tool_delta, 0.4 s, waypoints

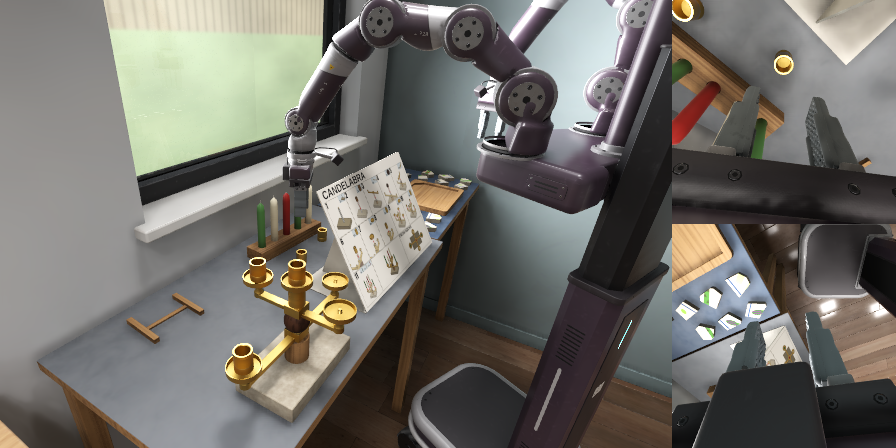R 475 261 1174, 0 100 0, 71 0 -71, 40. L -69 415 925, 1 100 0, -4 0 -100, 44. Base. Camera 582, 2 44 90, 100 -5 0

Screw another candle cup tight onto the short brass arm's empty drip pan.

R500500500500500500500 L500498610501499446500 B500500500
